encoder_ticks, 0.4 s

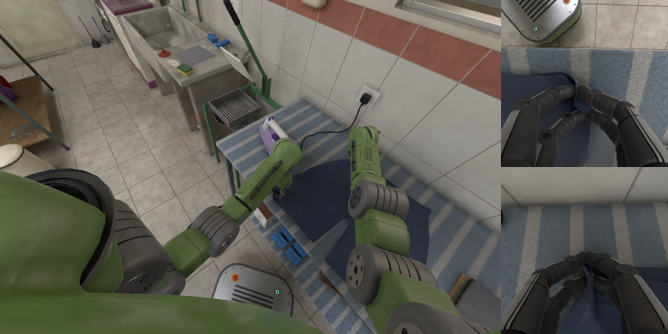R joints 4 36 30 15 -5 -64 149, 757 -324 845, 44 -34 -83, -61 -79 0, 0, tips 18 -2 146, 18 6 148, -18 15 145, -18 -2 146. L joints -25 -8 61 49 45 -127 -58, 480 11 836, 1 0 -100, 61 79 0, 0, tips 18 -3 144, 18 -19 144, -18 -3 146, -18 11 146. Torso joints 713. Base. Camera 100 19 1547, 53 15 -83, 27 -96 0
2095,2462,2394,2224,1994,1317,3747,0,18,-2,146,18,6,148,-18,15,145,-18,-2,146,1763,1955,2746,2601,2557,609,1392,0,18,-3,144,18,-19,144,-18,-3,146,-18,11,146,713,0,0,2048

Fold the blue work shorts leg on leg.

2113,2374,2497,2259,2042,1288,3723,0,18,28,125,18,-38,112,-18,-26,119,-18,36,114,1746,1919,2800,2614,2588,574,1433,0,18,-27,126,18,18,123,-18,37,114,-18,-31,116,712,0,0,2048
